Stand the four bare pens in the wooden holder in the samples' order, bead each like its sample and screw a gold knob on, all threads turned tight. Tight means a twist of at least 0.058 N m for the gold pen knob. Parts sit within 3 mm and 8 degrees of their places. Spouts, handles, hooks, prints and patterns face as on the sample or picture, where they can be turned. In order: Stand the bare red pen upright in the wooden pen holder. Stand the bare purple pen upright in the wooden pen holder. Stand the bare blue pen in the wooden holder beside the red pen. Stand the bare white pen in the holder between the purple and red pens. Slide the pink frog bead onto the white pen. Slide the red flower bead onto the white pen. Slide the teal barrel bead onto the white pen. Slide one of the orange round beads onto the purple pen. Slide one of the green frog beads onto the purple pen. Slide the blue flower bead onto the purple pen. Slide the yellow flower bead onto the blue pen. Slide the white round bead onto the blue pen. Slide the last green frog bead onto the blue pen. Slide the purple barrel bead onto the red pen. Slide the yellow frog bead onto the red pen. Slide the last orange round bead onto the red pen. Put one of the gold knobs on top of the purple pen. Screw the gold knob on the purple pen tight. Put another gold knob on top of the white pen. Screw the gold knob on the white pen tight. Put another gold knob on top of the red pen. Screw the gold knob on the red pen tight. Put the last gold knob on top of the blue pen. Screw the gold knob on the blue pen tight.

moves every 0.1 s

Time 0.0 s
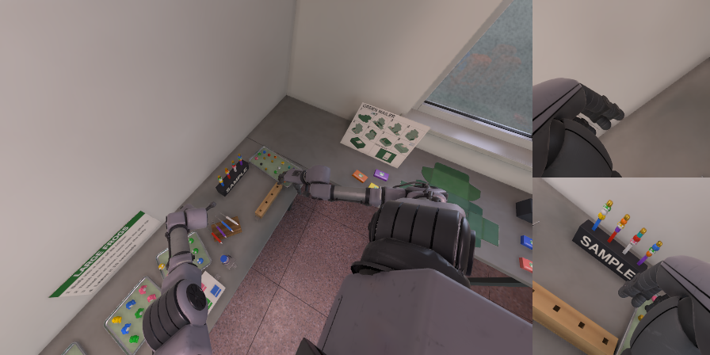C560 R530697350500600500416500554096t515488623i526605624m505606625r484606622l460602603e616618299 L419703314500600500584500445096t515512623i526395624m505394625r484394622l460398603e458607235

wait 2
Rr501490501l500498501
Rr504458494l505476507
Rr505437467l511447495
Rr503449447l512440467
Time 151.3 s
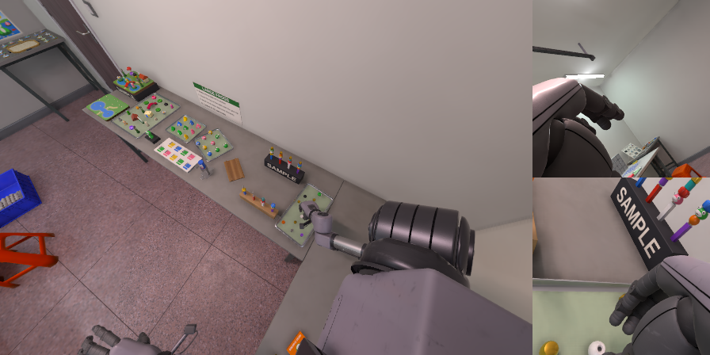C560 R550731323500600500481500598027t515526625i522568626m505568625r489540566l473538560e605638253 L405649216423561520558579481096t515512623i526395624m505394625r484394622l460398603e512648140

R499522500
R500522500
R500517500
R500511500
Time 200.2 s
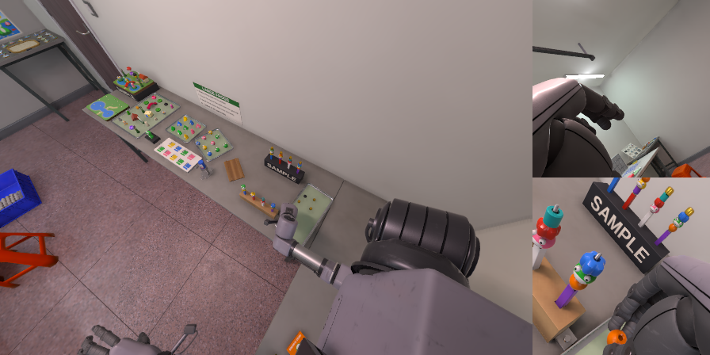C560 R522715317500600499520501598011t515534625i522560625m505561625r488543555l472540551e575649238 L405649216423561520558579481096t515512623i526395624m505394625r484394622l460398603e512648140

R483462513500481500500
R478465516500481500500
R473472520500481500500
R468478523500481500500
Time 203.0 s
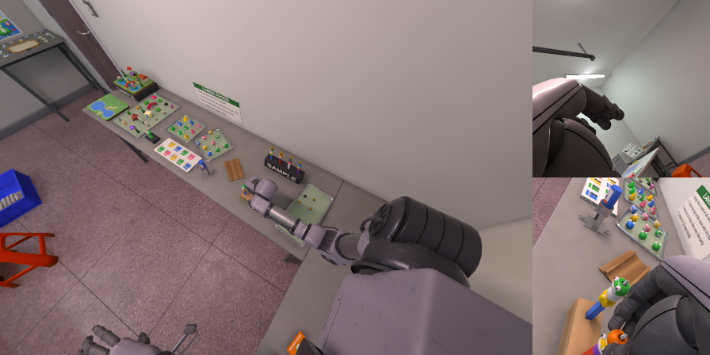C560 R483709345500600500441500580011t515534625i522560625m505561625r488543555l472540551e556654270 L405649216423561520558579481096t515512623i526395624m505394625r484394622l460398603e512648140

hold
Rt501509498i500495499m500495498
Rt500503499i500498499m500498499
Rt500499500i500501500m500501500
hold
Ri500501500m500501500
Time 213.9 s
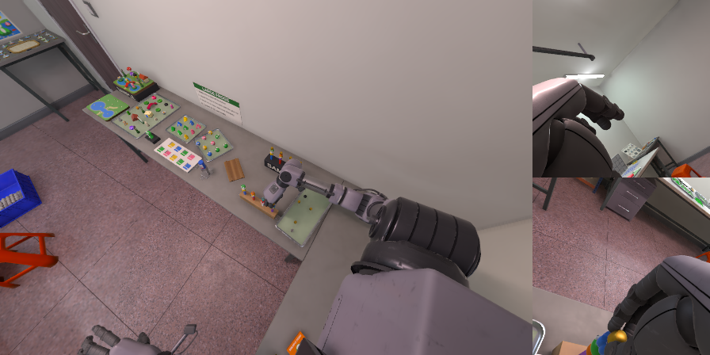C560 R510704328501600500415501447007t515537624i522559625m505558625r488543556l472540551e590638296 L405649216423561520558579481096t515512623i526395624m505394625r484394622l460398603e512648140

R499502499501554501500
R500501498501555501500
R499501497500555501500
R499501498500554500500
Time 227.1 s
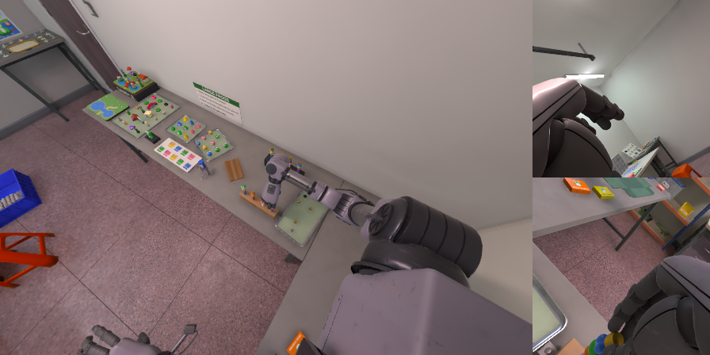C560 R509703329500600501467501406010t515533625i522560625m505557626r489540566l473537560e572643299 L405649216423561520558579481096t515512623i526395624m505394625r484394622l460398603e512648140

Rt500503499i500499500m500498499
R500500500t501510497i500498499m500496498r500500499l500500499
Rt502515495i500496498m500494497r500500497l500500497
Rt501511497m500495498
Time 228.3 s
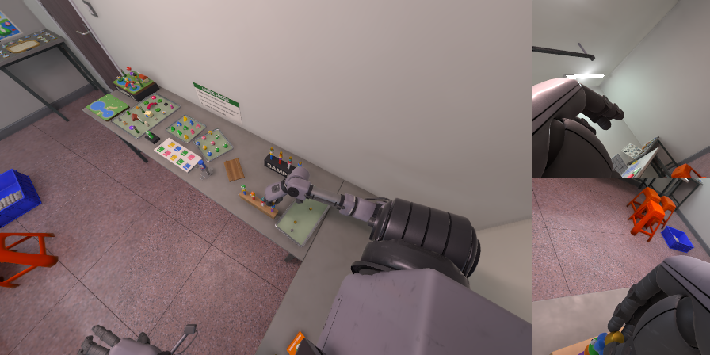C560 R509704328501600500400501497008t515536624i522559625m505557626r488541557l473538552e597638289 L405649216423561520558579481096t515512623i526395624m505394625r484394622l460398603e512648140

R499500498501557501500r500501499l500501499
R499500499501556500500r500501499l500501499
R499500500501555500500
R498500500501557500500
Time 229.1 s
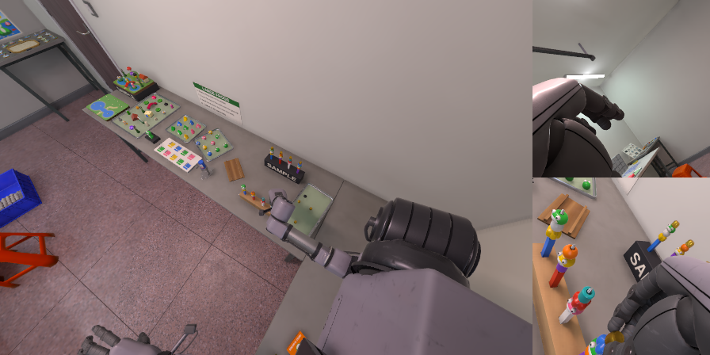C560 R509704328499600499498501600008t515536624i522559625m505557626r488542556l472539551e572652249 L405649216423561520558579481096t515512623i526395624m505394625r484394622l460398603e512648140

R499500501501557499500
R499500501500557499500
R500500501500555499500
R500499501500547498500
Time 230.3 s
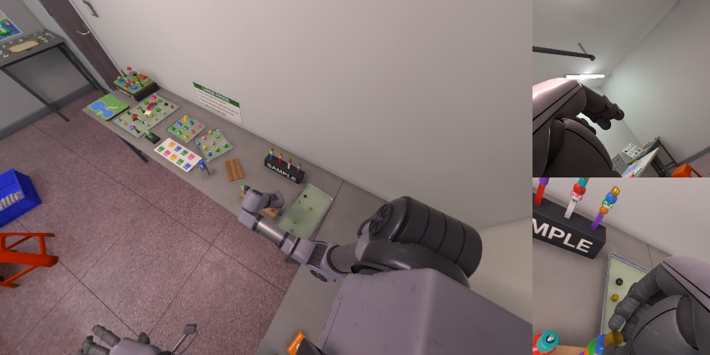C560 R508704329500600500585501553015t515532625i522563625m505561626r488542556l472539551e546654259 L405649216423561520558579481096t515512623i526395624m505394625r484394622l460398603e512648140

Ri500504500m500506499r500499505l500499505
Rt500498500i500501500r500498506l500499506
Rr500499506l500499505
Rm500499500l500500503
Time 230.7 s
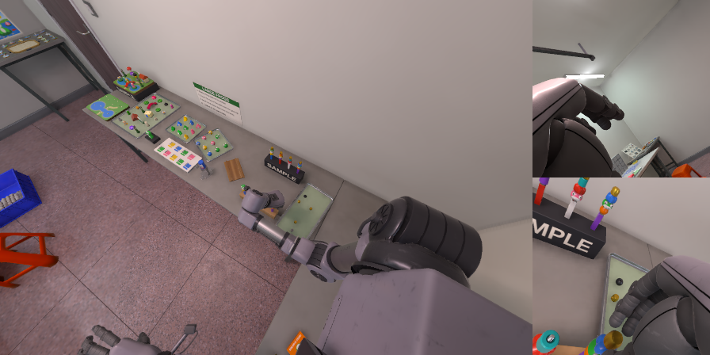C560 R508704329500600500585501553022t515529625i522565625m505566625r489540564l473538558e546653259 L405649216423561520558579481096t515512623i526395624m505394625r484394622l460398603e512648140

Rr500500503l500500502
hold
hold
R500500500500478500500
R500501500500456500500
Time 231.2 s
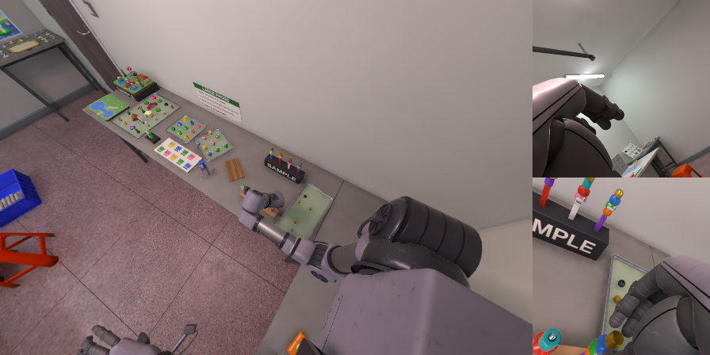C560 R508703329499600499579501562021t515529625i522565625m505565625r489540566l473538559e548654257 L405649216423561520558579481096t515512623i526395624m505394625r484394622l460398603e512648140

R502501498501446499500
R501500500501444500500
R500499501501444501500
R501499500501444501500
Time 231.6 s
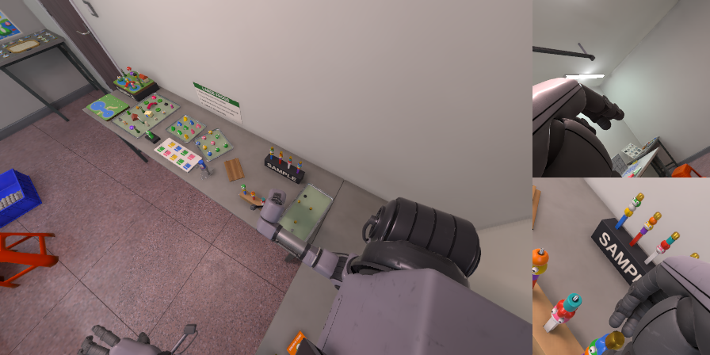C560 R508704329501600499511500599021t515529625i522565625m505565625r489540566l473538559e566653249 L405649216423561520558579481096t515512623i526395624m505394625r484394622l460398603e512648140

R501500499500445501500
R500500500500443501500
R500499501500443501500
R501499500500444501500
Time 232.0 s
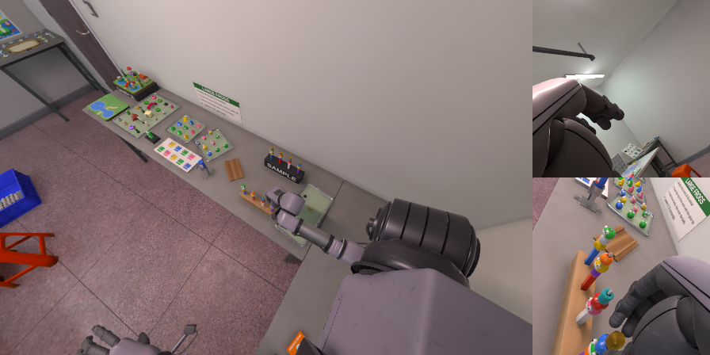C560 R509704328501600500437501578021t515529625i522565625m505565625r489540566l473538559e586649258 L405649216423561520558579481096t515512623i526395624m505394625r484394622l460398603e512648140

R501499500500444501500
R501499500500443501500
R500499501499444501500
R500499501499443500500
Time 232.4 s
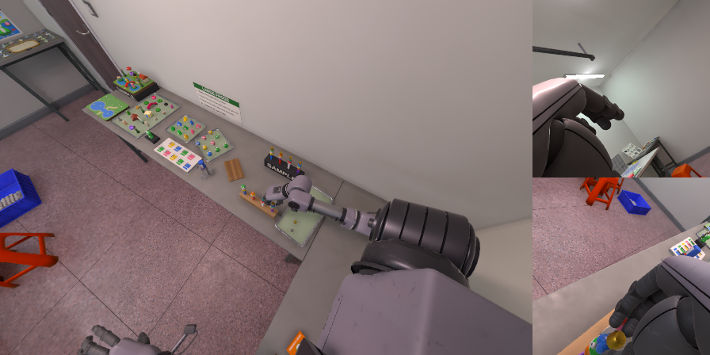C560 R509704328501600501401501510021t515529625i522565625m505565625r489540566l473538559e598640281 L405649216423561520558579481096t515512623i526395624m505394625r484394622l460398603e512648140

R500498501499443501500
R500499501499444501500
R500499501499444500500
R499499501499445500500
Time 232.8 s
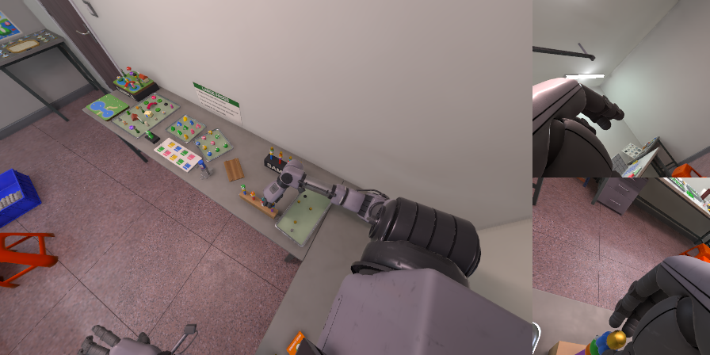C560 R509704329500600501424501435021t515529625i522565625m505565625r489540566l473538559e587639297 L405649216423561520558579481096t515512623i526395624m505394625r484394622l460398603e512648140

R499498500498453500500
R499499500499465499500
R500499500499479499500
hold
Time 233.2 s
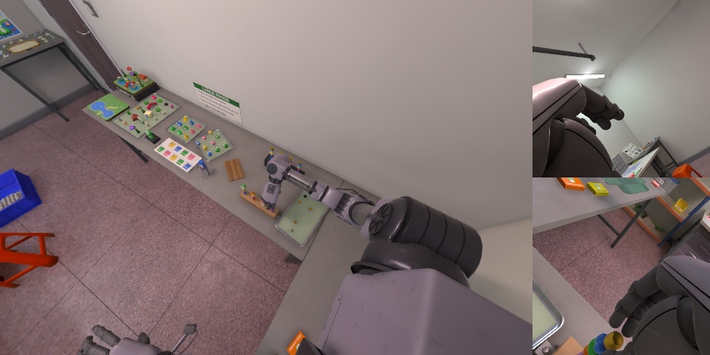C560 R509704329499600500465500406021t515529625i522565625m505565625r489540566l473538559e572643299 L405649216423561520558579481096t515512623i526395624m505394625r484394622l460398603e512648140

R501500500
Rt500502500i500498500m500498500
Rt500506500i500495500m500495500
hold
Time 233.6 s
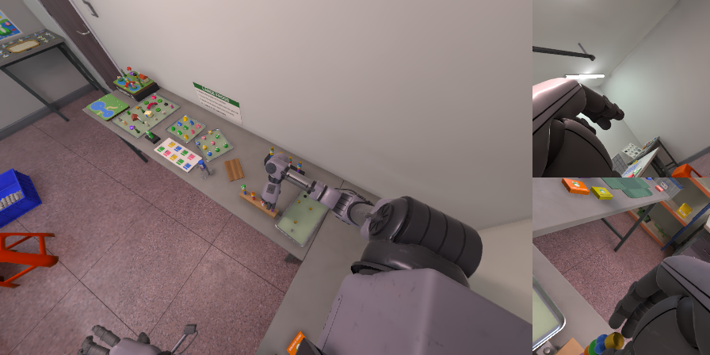C560 R509704329500600500467500406017t515531625i522563625m505563625r489540566l473538559e571643299 L405649216423561520558579481096t515512623i526395624m505394625r484394622l460398603e512648140

Rt500505500i500495500m500495500
Rt500505500i500495500m500495500
Rt500501500i500498500m500499500
Rt501507498i500498499m500498499
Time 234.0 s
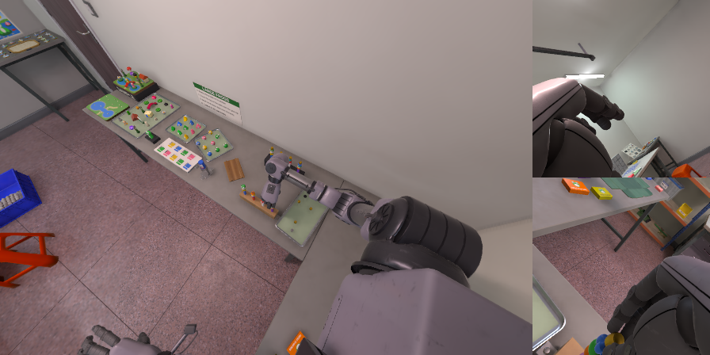C560 R509704329500600500467500406010t515534625i522559626m505559626r489540566l473538559e571643299 L405649216423561520558579481096t515512623i526395624m505394625r484394622l460398603e512648140

Rt501513495i500496498m500496497r500500497l500500498
R500501500500504500500t502516494i499493497m500494496
R500501500500522500500t501514495r500500497l500500497
R501500499501542500500i499492497m500492497r500500497
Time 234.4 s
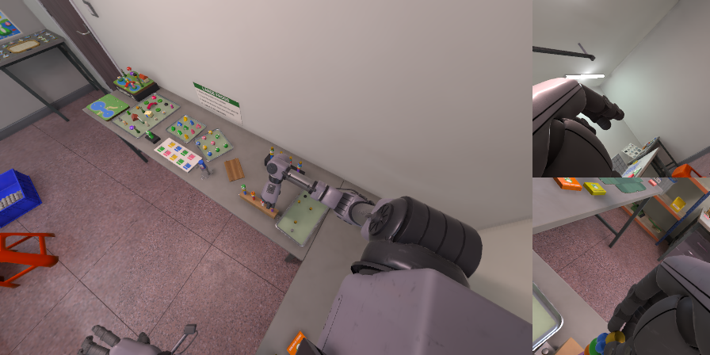C560 R509704329500600500456500410008t515536624i522560625m505559625r489540563l473538557e574642299 L405649216423561520558579481096t515512623i526395624m505394625r484394622l460398603e512648140

R503500498500554500500l500500498
R501500498500557501500r500500497l500500498
R500500499500556501500
R500500498500556501500t502514495m500493497r500501497l500501498
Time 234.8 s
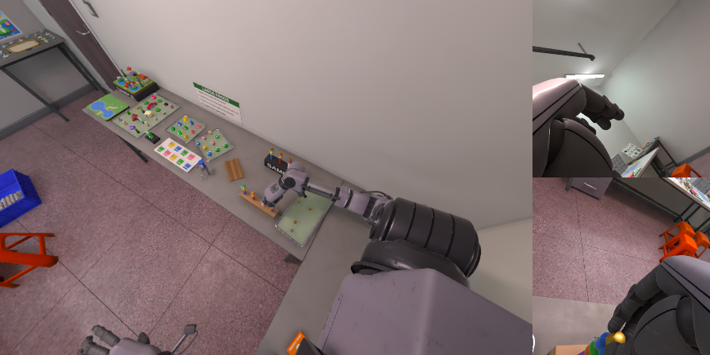C560 R509704329501600500405501468008t514536624i522559625m505559625r489540559l473538554e595637293 L405649216423561520558579481096t515512623i526395624m505394625r484394622l460398603e512648140

R500500498501556501500
R499500498501556501500r500501498l500501498
R499500498501556501500
R499500499501556500500
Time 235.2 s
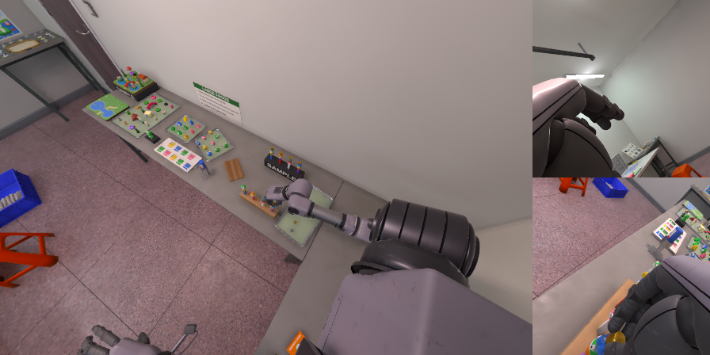C560 R509704328500600499411500546008t514536624i522559625m505559625r488541557l473539552e595644270 L405649216423561520558579481096t515512623i526395624m505394625r484394622l460398603e512648140

R499500500501556499500r500501499l500501499
R499500500501556499500
R499500500501557499500
R499500500501556499500
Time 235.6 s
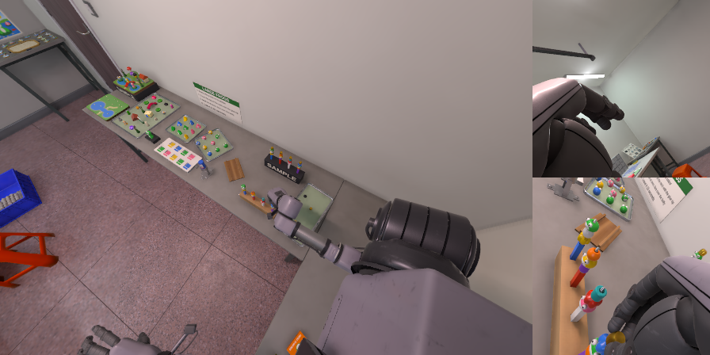C560 R509704328500600499470501595008t514536624i522559625m505559625r488542556l472540551e577651251 L405649216423561520558579481096t515512623i526395624m505394625r484394622l460398603e512648140

R499500501501556499500
R499500501501556499500
R499500501500557499500
R499500500500556499500
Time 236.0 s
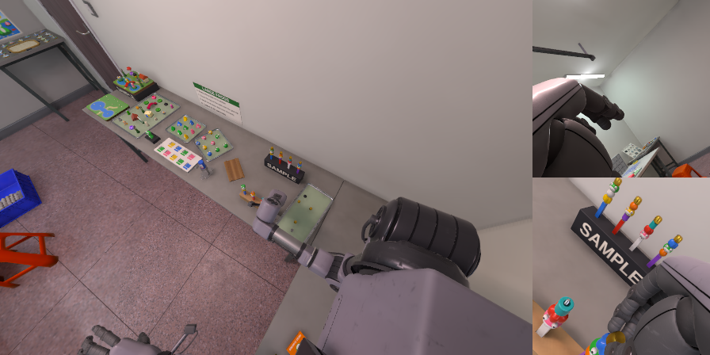C560 R509704328499600500548501588008t514536624i521559625m505559625r488542556l472540551e557654250 L405649216423561520558579481096t515512623i526395624m505394625r484394622l460398603e512648140

R500499500500546499500
R500499500500535499500t502510497i500495499m500494498r500501500
R500500500500520499500t501504499i500498499m500498499
R500500501t500499500i500500499m500501500r500499500
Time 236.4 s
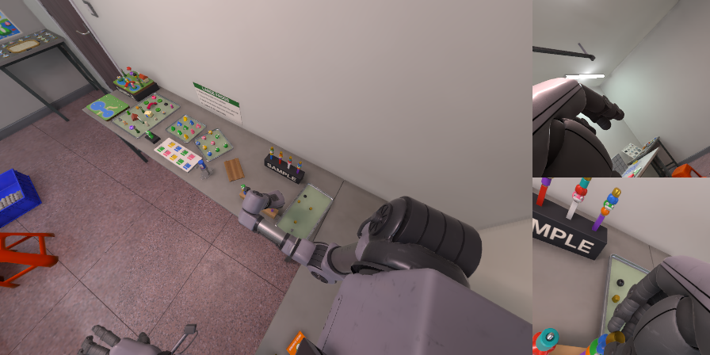C560 R508704328500600500585500553009t515536624i522559625m505559625r488543556l472540551e546653258 L405649216423561520558579481096t515512623i526395624m505394625r484394622l460398603e512648140

R501500500i500501500r500499500
Ri500501500m500501500
Rt500499500i500501500m500501500
Rt500497500i500503500m500503500
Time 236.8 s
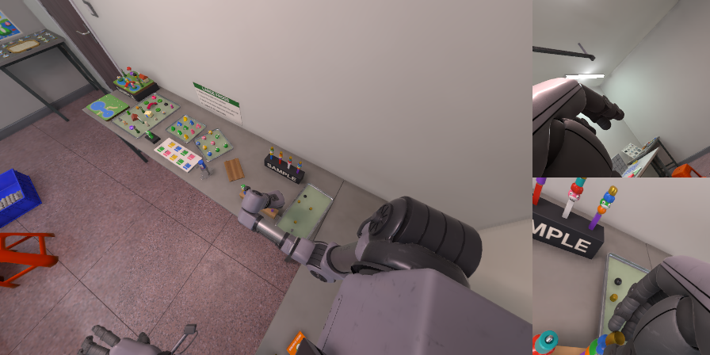C560 R509704328500600500585500552012t514534624i522561625m505561625r488542556l472540551e546654259 L405649216423561520558579481096t515512623i526395624m505394625r484394622l460398603e512648140

Rt500496500i500504500m500504500
Rt500496500r500500502l500499501
Ri500501500r500499505l500499504
Rr500498506l501498505
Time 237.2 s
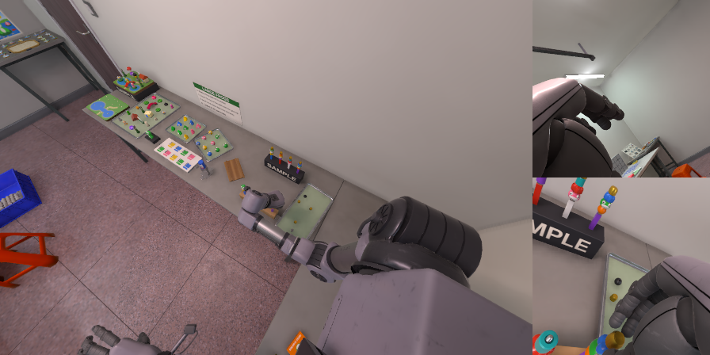C560 R509704328500600500585500552020t514530624i522565625m505565625r488541558l473539553e546653258 L405649216423561520558579481096t515512623i526395624m505394625r484394622l460398603e512648140

Rt501499500r500499506l500499505
Rr500500505l500499504
Ri500501500l500500503
Rr500500502
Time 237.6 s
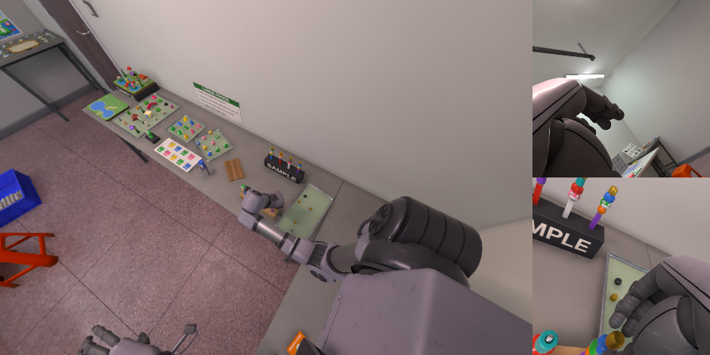C560 R509704328500600500585500552021t515529624i522564625m505565625r489540565l473538559e546653258 L405649216423561520558579481096t515512623i526395624m505394625r484394622l460398603e512648140

R500500500500496500500
R500500500500478500500
R500500499500458500500
R501501498500446500500
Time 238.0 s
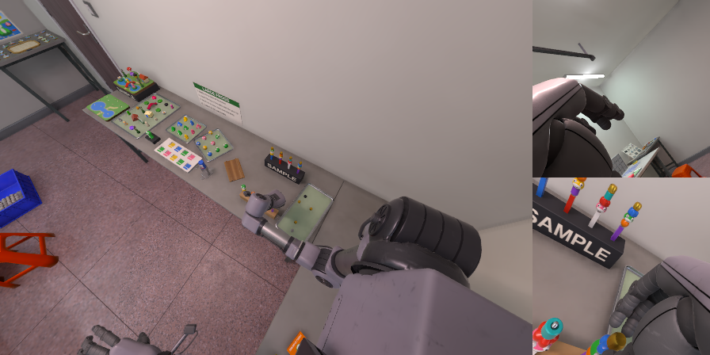C560 R509704328500600500566500575021t515529624i522565625m505565625r489540566l473538559e552654253 L405649216423561520558579481096t515512623i526395624m505394625r484394622l460398603e512648140

R501500499500445500500
R501499500500443500500
R501499500500444501500
R501500500500443501500
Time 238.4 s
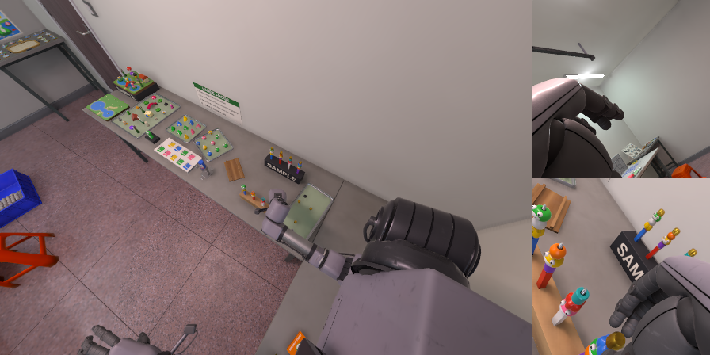C560 R509704328501600499492501600021t515529624i522565625m505565625r489540566l473538559e571652249 L405649216423561520558579481096t515512623i526395624m505394625r484394622l460398603e512648140

R501500500501444501500
R501499500500444501500
R501499500500444501500
R500499501499444501500
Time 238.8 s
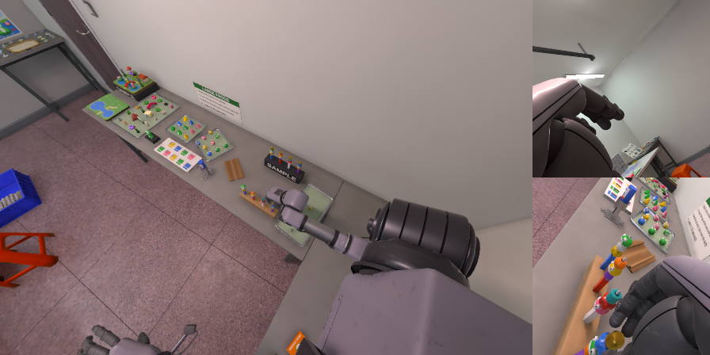C560 R509704328502600501423501564021t515529624i522565625m505565625r489540566l473538559e590647262 L405649216423561520558579481096t515512623i526395624m505394625r484394622l460398603e512648140

R500499500499443501500
R500499500499444501500
R501499500499444501500
R500498501498445501500
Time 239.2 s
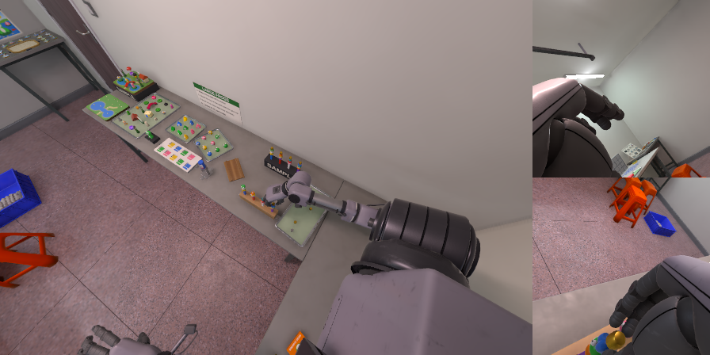C560 R510704328501600502401501490021t515529624i522565625m505565625r489540566l473538559e598638287 L405649216423561520558579481096t515512623i526395624m505394625r484394622l460398603e512648140

R500498501498443501500
R499499501499444500500
R499499501499445500500
R499499500498454500500
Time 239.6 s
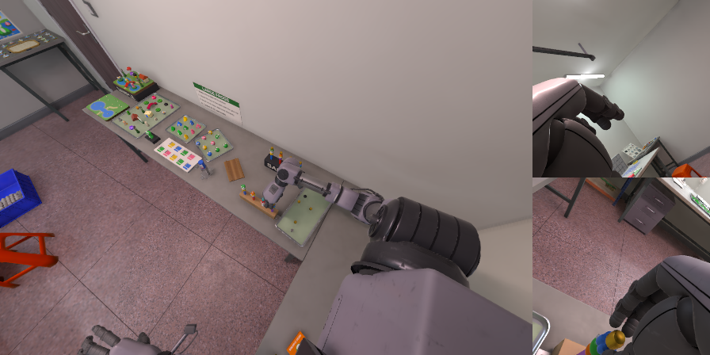C560 R510704328500600501438501422021t515529624i522565625m505565625r489540566l473538559e583640298 L405649216423561520558579481096t515512623i526395624m505394625r484394622l460398603e512648140

R500499500499464500500
R500499500499480499500
hold
hold
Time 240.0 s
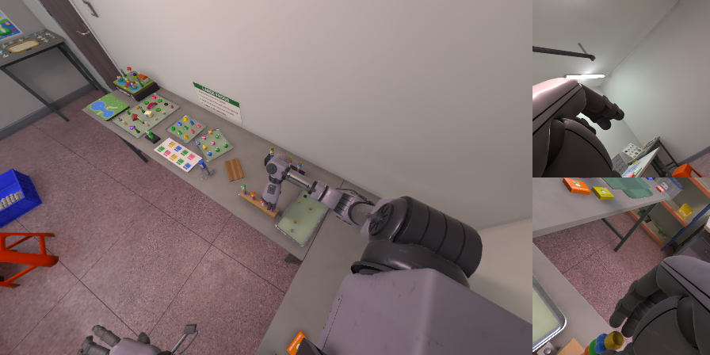C560 R509704329499600500467500406021t515529624i522565625m505565625r489540566l473538559e572643299 L405649216423561520558579481096t515512623i526395624m505394625r484394622l460398603e512648140

R500500499500500500500t500502500m500498500
R500500499t500505500i500496500m500495500
Rm500495500
Rt500504500m500494500
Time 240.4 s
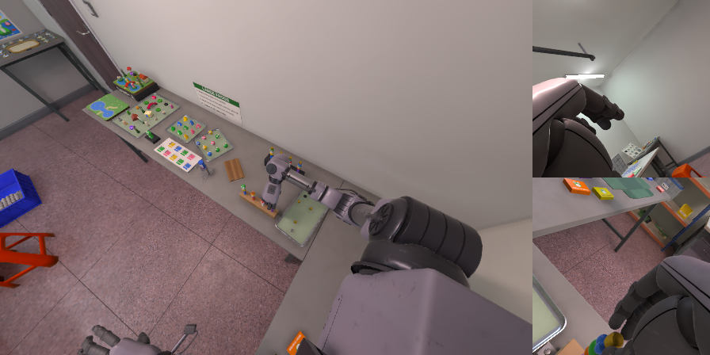C560 R509704328499600500467500406014t515532624i522562625m505561626r489540566l473538559e572643299 L405649216423561520558579481096t515512623i526395624m505394625r484394622l460398603e512648140

Rt500504500i500496500m500494500
Rt500502500m500494499
Rt500499500i500496500m500500499
Rt500504499i500499500m500497499
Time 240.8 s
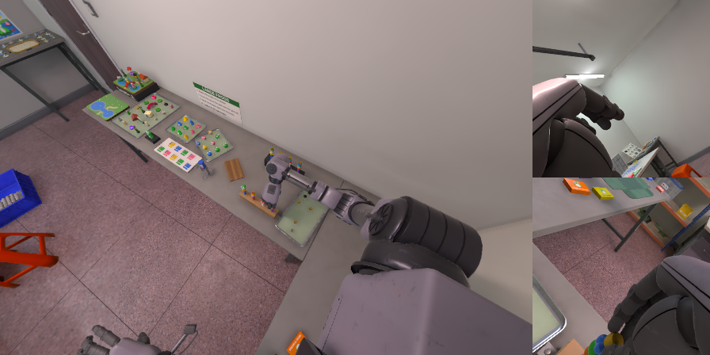C560 R510704328499600500467500406011t515532625i522559625m505557626r489540566l473538559e572643299 L405649216423561520558579481096t515512623i526395624m505394625r484394622l460398603e512648140

Rt501511497i500498499m500495498r500500499l500500499
Rt501515495i500496498m500493497r500500497l500500497
R500500500500504500500t501511497i500496499m500494498
R500500500500522500500i500496499r500500497
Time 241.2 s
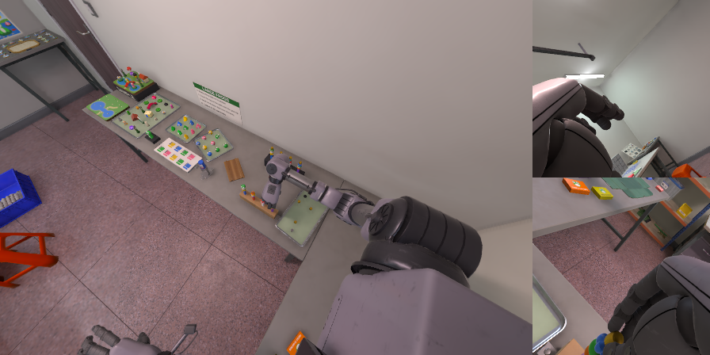C560 R509704328499600500465500406008t515535624i522560625m505557626r489540563l473538557e572643299 L405649216423561520558579481096t515512623i526395624m505394625r484394622l460398603e512648140

R500501500500542500500m500494497r500500497l500500498
R501501499500554500500t501510497i500495498l500500498
R500500499500557500500t501512496m500493497r500500497l500500498
R499500499500557501500t501514496i500494498m500493497l500501498
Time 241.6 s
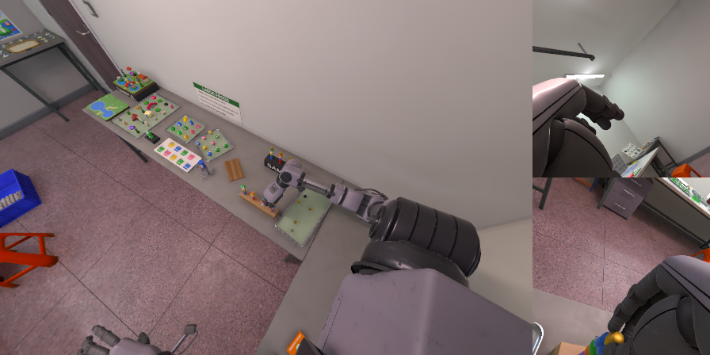C560 R509704328501600500414501449008t515535624i522559625m505556626r489540560l473538555e591638296 L405649216423561520558579481096t515512623i526395624m505394625r484394622l460398603e512648140

R499500499500556501500t501514495r500501497l500501498
R499500498501556501500l500501498
R498500498501556501500r500501498l500501498
R498500499501556501500r500501499
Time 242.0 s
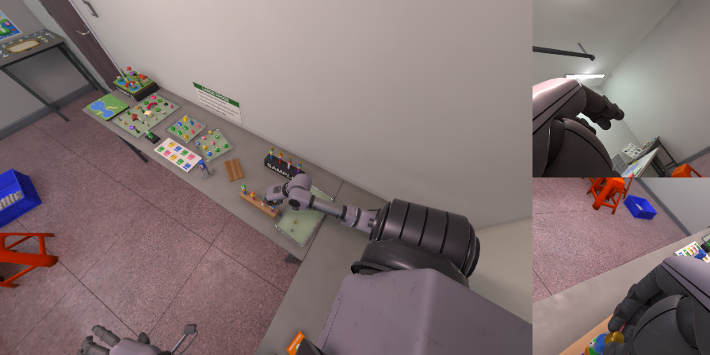C560 R509704328501600500403501525008t515535624i522560625m505556626r488541557l472539552e597641277 L405649216423561520558579481096t515512623i526395624m505394625r484394622l460398603e512648140

R499500500501557500500
R499500500501556499500
R498500500501556499500
R498500500501557500500
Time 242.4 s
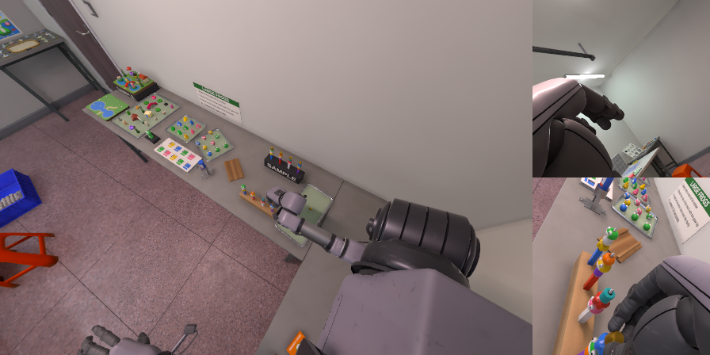C560 R509704328500600499451501587008t515535624i522560625m505556626r488542556l472540551e582650254 L405649216423561520558579481096t515512623i526395624m505394625r484394622l460398603e512648140

R499500500501556499500
R499500500501557499500
R499500501501557499500
R499500501501556499500
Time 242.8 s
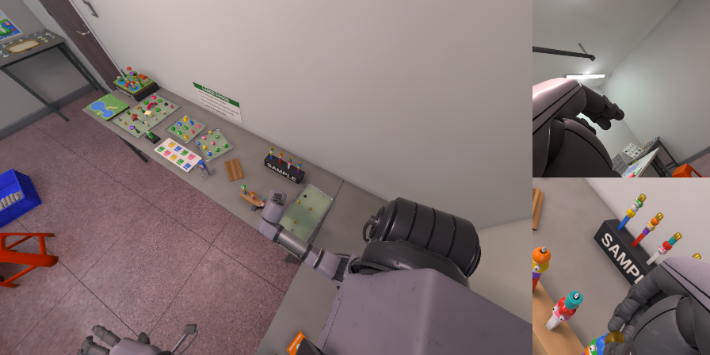C560 R509704328499600499529501596008t515535624i522560625m505556626r488542556l472540551e562653249 L405649216423561520558579481096t515512623i526395624m505394625r484394622l460398603e512648140

R499500501500555499500
R499500500500546499500
R500499500500535499500t501510497i500495498m500494497r500501499
R501499500500520499500t500503499i500498499m500498499r500501500
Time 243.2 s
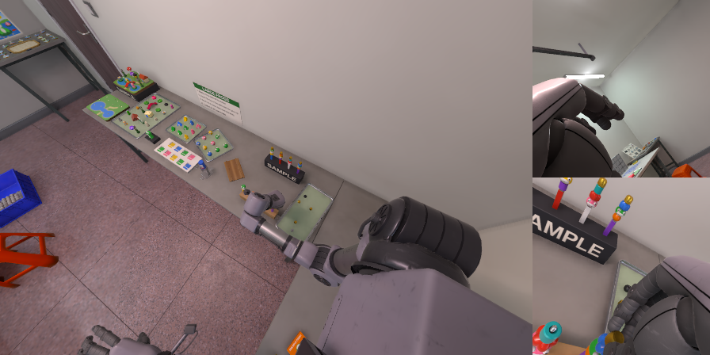C560 R509704328500600500581500558008t515535624i522560625m505557626r488542556l472540551e547654257 L405649216423561520558579481096t515512623i526395624m505394625r484394622l460398603e512648140

Rt500499500i500501500m500501500r500499500
Rr500499501
R500500500i500501500m500501500
Rt500499500i500501500
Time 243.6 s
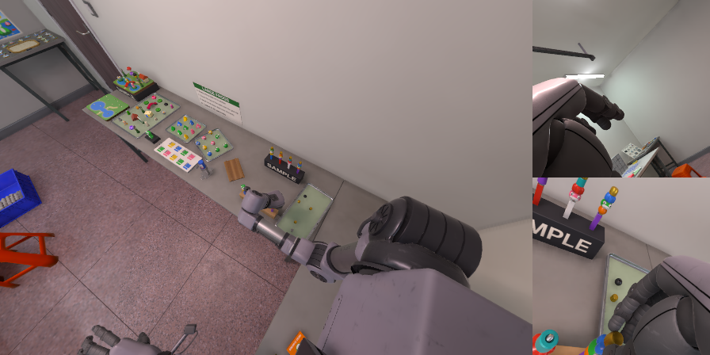C560 R509704328500600500585500552011t515533624i522561625m505558626r488542557l472540551e546653258 L405649216423561520558579481096t515512623i526395624m505394625r484394622l460398603e512648140

Rt500497500i500503500m500503500
Rt500495500i500505500m500507499r500499502l500499502
Rr500499505l500499504
Rt500498500i500502500r500498506l500499505
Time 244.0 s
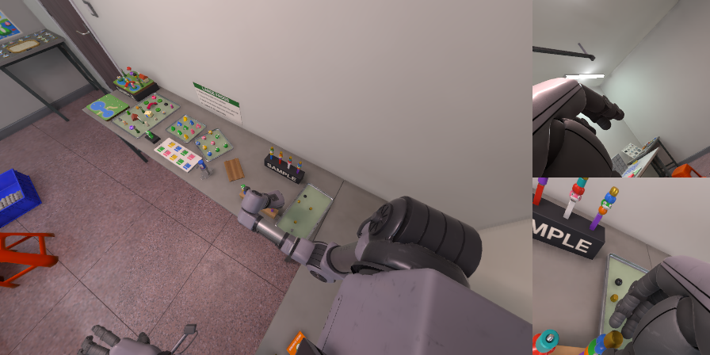C560 R509704328500600500585500553021t515529624i522565625m505564625r488541559l473539553e546653258 L405649216423561520558579481096t515512623i526395624m505394625r484394622l460398603e512648140

Ri500499500m500501500r500499506l500499505
Rr500500504l500499504
hold
Rr500500501
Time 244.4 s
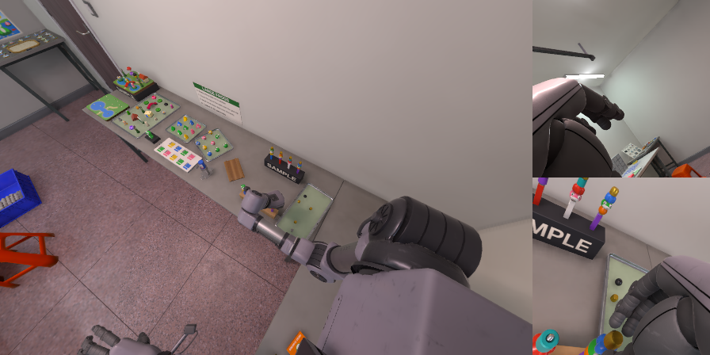C560 R509704328500600500585500553021t515529624i522565625m505565625r489540565l473538559e546653258 L405649216423561520558579481096t515512623i526395624m505394625r484394622l460398603e512648140

Rr500500501l500500501
R500500500500497500500
R500500500499478500500
R500501500499458500500
R501501499500447500500
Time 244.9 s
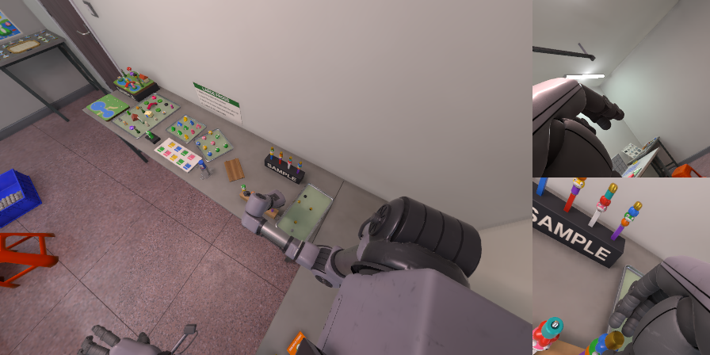C560 R508704328500600499566500575021t515529624i522565625m505565625r489540566l473538560e551654254 L405649216423561520558579481096t515512623i526395624m505394625r484394622l460398603e512648140

R501500500500444501500
R500499500500443501500
R500499501501443501500
R500499500501444501500
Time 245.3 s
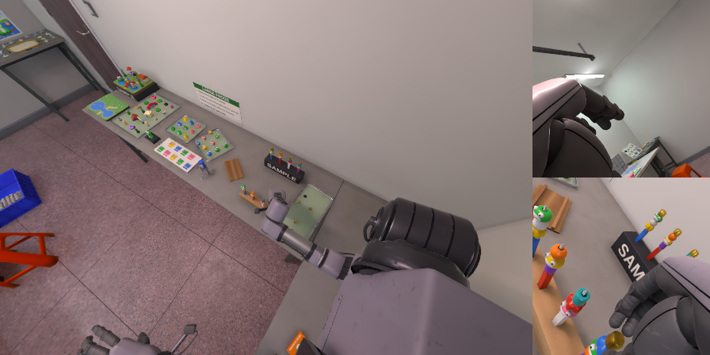C560 R508704328501600499491501600021t515529624i522565625m505565625r489540566l473538560e570652249 L405649216423561520558579481096t515512623i526395624m505394625r484394622l460398603e512648140

R501500500500445501500
R500499500500445501500
R500499500500444501500
R500499500500443501500
